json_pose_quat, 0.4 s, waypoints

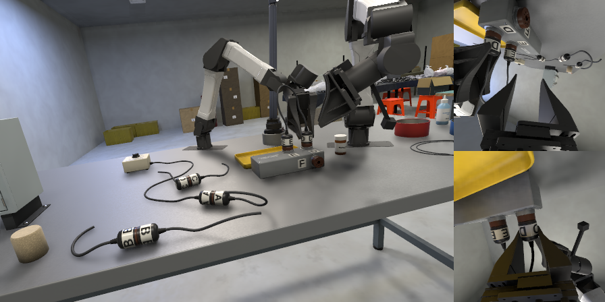R 265 145 88, 86 31 -40, -33 94 1, 31. L 351 192 140, 5 -87 -50, 100 5 0, 47. Camera 977 197 250, -89 -38 -26, -36 92 -12
{"right": {"position": [0.265, 0.145, 0.088], "rotation": [0.540, -0.140, 0.825, 0.096], "gripper": 0.031}, "left": {"position": [0.351, 0.192, 0.140], "rotation": [0.364, 0.595, 0.628, -0.346], "gripper": 0.047}}

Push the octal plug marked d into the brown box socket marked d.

{"right": {"rotation": [0.541, -0.145, 0.823, 0.094], "gripper": 0.042}}
